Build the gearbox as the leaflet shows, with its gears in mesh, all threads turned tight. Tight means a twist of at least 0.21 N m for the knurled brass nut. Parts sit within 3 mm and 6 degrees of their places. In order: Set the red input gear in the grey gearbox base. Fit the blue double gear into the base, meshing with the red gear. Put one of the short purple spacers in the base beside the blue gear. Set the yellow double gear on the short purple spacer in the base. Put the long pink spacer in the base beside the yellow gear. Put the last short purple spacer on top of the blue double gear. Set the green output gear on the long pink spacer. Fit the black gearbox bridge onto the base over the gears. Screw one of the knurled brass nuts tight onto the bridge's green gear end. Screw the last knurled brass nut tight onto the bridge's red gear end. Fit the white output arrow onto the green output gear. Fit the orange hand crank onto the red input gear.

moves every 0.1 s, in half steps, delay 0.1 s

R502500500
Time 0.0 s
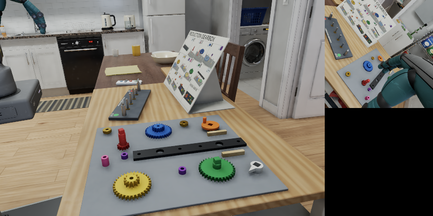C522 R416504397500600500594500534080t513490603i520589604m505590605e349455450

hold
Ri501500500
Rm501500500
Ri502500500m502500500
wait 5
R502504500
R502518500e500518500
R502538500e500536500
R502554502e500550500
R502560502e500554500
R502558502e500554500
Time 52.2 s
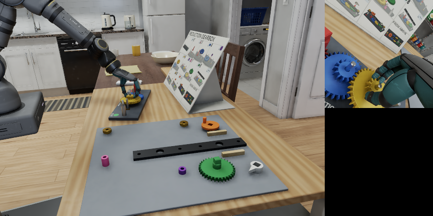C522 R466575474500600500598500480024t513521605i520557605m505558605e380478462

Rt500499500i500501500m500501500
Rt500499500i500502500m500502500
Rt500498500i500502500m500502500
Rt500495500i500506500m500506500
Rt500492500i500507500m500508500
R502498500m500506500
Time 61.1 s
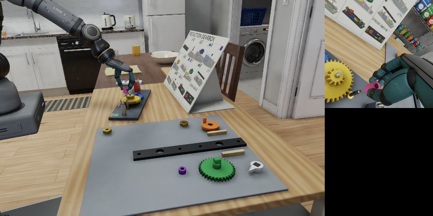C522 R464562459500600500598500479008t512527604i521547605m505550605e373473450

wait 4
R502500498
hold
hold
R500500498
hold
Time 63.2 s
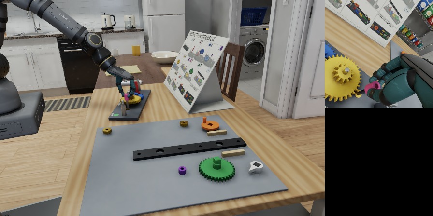C522 R464569460500600500598500479009t512527604i520547605m505550605e376475452

R502516500
R502530500
R500542500
R500542498
R500536500
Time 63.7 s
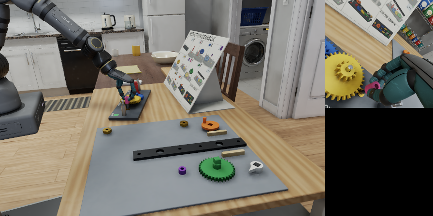C522 R464574460500600500598500479009t512527604i520547605m505550605e379476454

R500528500
hold
hold
hold
hold
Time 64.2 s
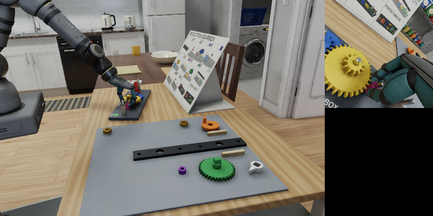C522 R464578460500600500598500479009t512527604i520547605m505550605e381478457

Rt501507498i499496499m500497499
Rt500501500i500499500m500499500
Rt500499500i500501500m500501500
Rt500499500i500502500m500502500
Rt500498500i500502500m500502500
Rt500498500i500503500m500503500
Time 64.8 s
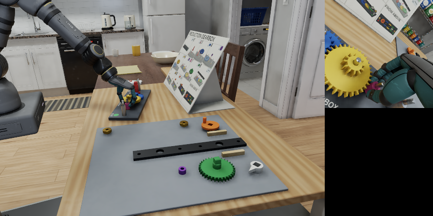C522 R464578460500600500598500479013t512524604i520549606m505552605e381478457

Rt501491500i500513499m500509500
Ri500512500m500509500
Rt501495500
hold
hold
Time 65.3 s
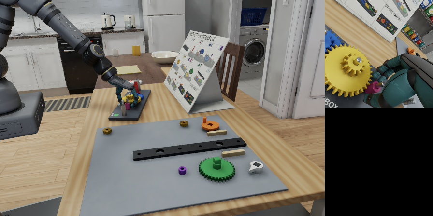C522 R464579460500600500598500479032t513517604i520561606m505562605e381478457

hold
R502488500
R502468500m501500500
R502442498
R500418498
R500412500
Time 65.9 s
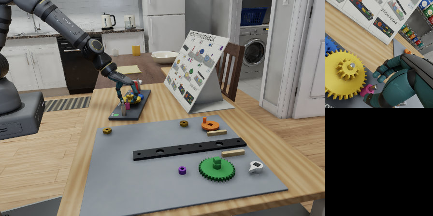C522 R464571459500600500598500479032t513517604i520561606m506562605e377475453

R500424500
R500448500
hold
hold
hold
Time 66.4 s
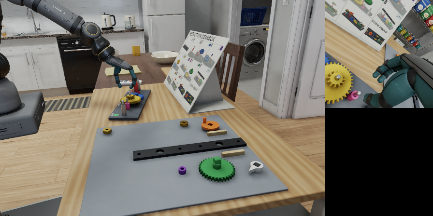C522 R464560459500600500598500479032t513517604i520561606m506562605e372473450

hold
B500497499
B501490497
R502500498 B503480494
B505468491
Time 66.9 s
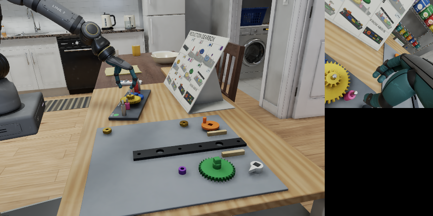C522 R466560455500600500598500478032t513517604i520561606m506562605e374473446

B506458488
B507450485
B508443483
B508438482
B508434481
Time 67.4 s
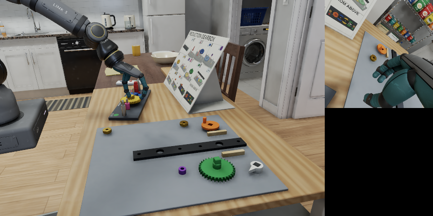C522 R479560423500600500596500473032t513517604i520561606m506562605e387473419

B509433481
B509434481
B508436481
B507441482
B507447484
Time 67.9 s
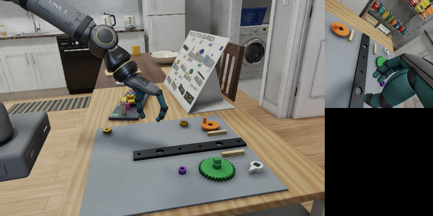C522 R493560381500600500594500466032t513517604i520561606m506562605e400473384

B506455487
B505464490
B504475493
B502486496
hold
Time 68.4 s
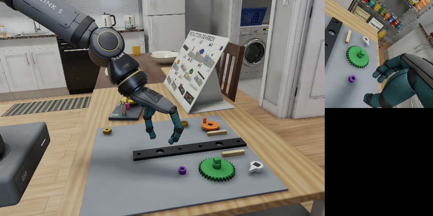C522 R499560360500600500593500463032t513517604i520561606m506562605e406473367

hold
hold
hold
hold
R510520503500490500500
R521542506500476500500
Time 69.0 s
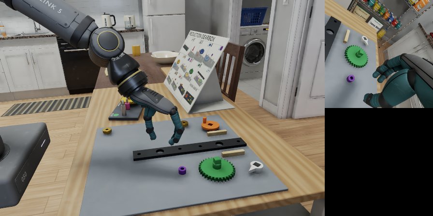C522 R499560360500600500593500463032t513517604i520561606m506562605e406473367

R539564509500456500500
R552574512500440500500
R552566512502440500500
R543550509502452498500
R527528505502472498500
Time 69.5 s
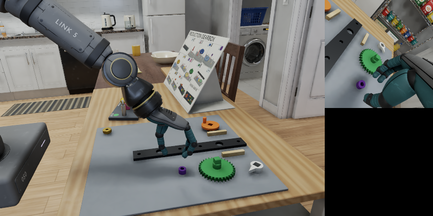C522 R507573363499600500600501497032t513517604i520561606m506562605e419480356

hold
hold
hold
hold
R500520500
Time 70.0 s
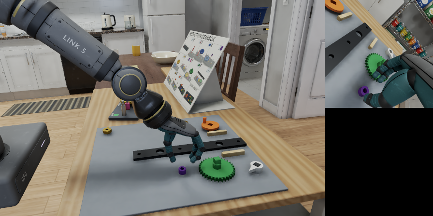C522 R509576363500600500600500505032t513517604i520561606m506562605e421482354

R498540500
R498546500500498500500
R500536500
R500520500
hold
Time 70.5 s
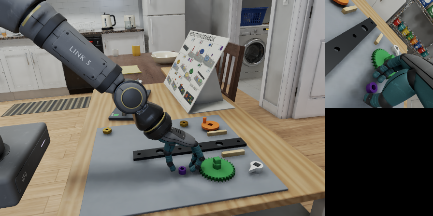C522 R509583363500600500600500506032t513517604i520561606m506562605e424485355

R500502500
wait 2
Rt500505500i500494500m500495500
hold
Ri500494500m500495500
Rt500504500i500494500m500495500
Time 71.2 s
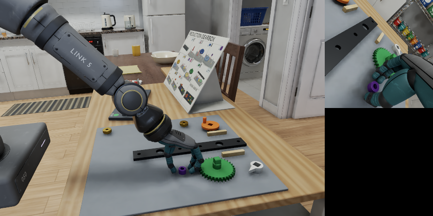C522 R509583363500600500600500506023t513521604i520557606m506558605e424485355

Rt500504500i500494500m500495500
Ri500494500m500495500
Rt500504500i500493500m500495500
Rt500504500i500493500m500495500
Rt500499500i500493499m500499500
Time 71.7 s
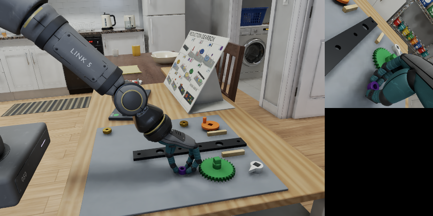C522 R509583363500600500600500506012t513525605i521549606m506551605e424485355

Rt500506498i499497498m499498498
Rt501513496i498495497m499495497
Rt502517495
R498490502t501512496
R497472510t501511497
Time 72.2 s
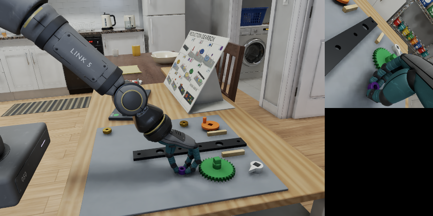C522 R509583363500600500600500506009t513527604i520547605m505550605e424485355

R490456533i498493498
R478448565500496500500t501511497m500494498
R467452597500494500500
R461458613500492500500t501512496
R459466624500492500500t501513496i499493497
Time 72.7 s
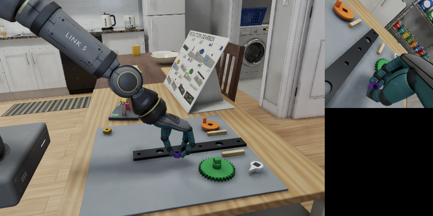C522 R505574375500600500600500508010t513526604i520547606m505550605e417478363

R457470626500492500500t501514496
R457474628500492500500m500494497
R455478628500492502500t502515495i498493497m500493497
R455482628500492502500i498492497
R455482628502492502500e482496536
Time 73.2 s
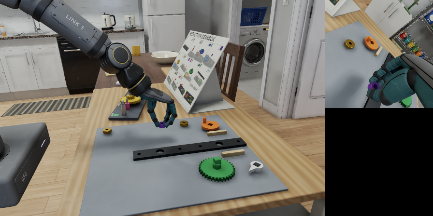C522 R496569402500600500599500514009t512527604i520547605m506550605e410475376

R457484628502492500500t502515495e488500534
R457484628502492500500e492504533
R457486628500492500500e496506537
R455486630500492500500e501510540
R455488630500492500500
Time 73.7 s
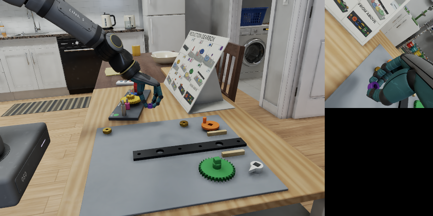C522 R486565430500600500598500520009t513527604i520547605m506550605e409476383

R457490628500492500500
R455490628502492500500
R455492628502492500500
R455492628502492500500
R457494628500492500500
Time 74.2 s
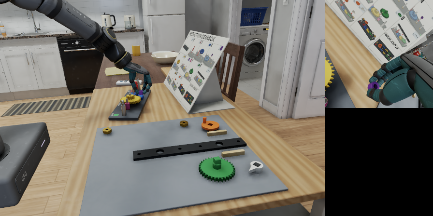C522 R477563457500600500597500525009t513527604i520547605m506550605e410480394

R459496624500492500500
R460500618502492500500
R464504601502492500500
R471508578
R482508551
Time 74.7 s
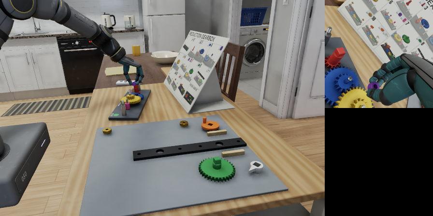C522 R468563482500600500595500530009t513527604i520547605m506550605e412489406

hold
hold
R500500500
Rt503515495m499492496
hold
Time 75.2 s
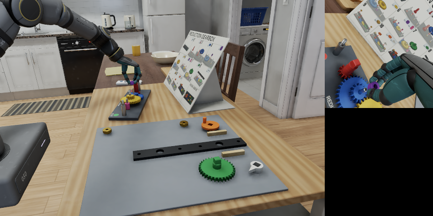C522 R466564487500600500595500531009t513527604i520547605m506550605e412491408

hold
R502500500
R502504502
R502516502
R502524502
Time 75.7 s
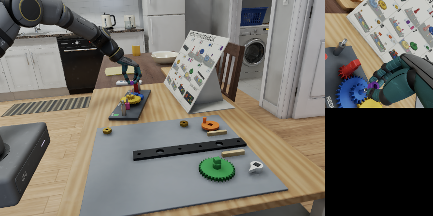C522 R466565488500600500595500531009t513527604i520547605m505549605e412492409

R502522500
R502514498
R500510498
R500512498
hold
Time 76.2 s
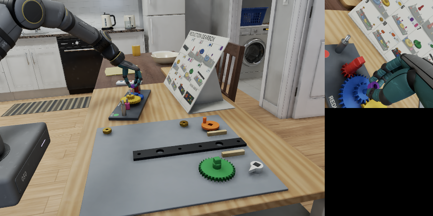C522 R467569488500600500595500531009t513527604i520547605m505549605e413493410

R502506498
hold
Rm500494498
hold
hold
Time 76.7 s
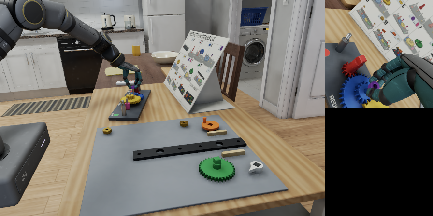C522 R467570488500600500595500531009t514527604i520547605m505550605e413493410

R500512500
R500524500
R500528500
R500524500
R500514500
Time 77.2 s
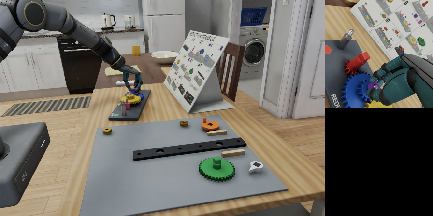C522 R467574488500600500595500531009t513527604i520547605m505550605e413495411

hold
hold
Rt501512497i498494498m500494498
Rt500504499i499498499m500498499
Rt500499500i500501500m500501500
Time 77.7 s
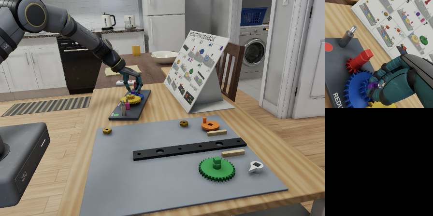C522 R467575488500600500595500531010t513526604i520547605m506550605e413495412

Rt501499500m500501500
Rt501498500i500502500m500502500
R500500498t501498500i500503500m500502500
Rt500495500i500508500m500506500
Rt500488500i500517500m500513500
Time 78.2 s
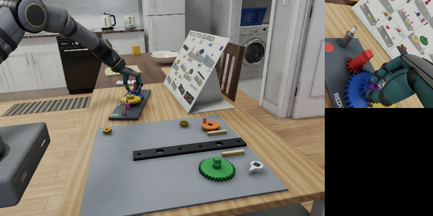C522 R467575488500600500595500531014t513524604i520549605m506553605e413495412

Rt500486499i501519499m500514499
Rt500493500i500516499m499513500
Rt500499500i500504500m500507500
Ri499497501m500499501
Rt500502500m500496500
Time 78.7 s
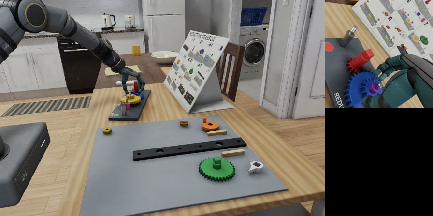C522 R467575488500600500595500531042t513513604i520568605m505569605e413495412

hold
R502494498t500501500m500497500
R502476498
R505454489
R518438466
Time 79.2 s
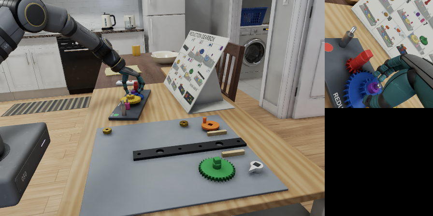C522 R467573488500600500595500531036t513515604i520564606m505564605e413494411

R532434434500502500500
R547442406
R555456389498504500500
R560470382498504500500
R562482378498504500500
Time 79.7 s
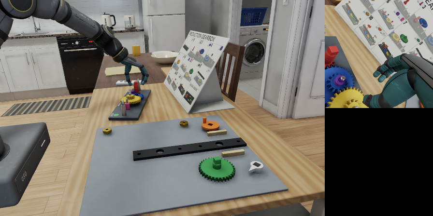C522 R475561472500600500595500530036t513515604i520564606m505563605e412483398

R562488378500504500500
R561494376500504500500
R561498376500504500500
R561500376500504500500
R561502376498504500500
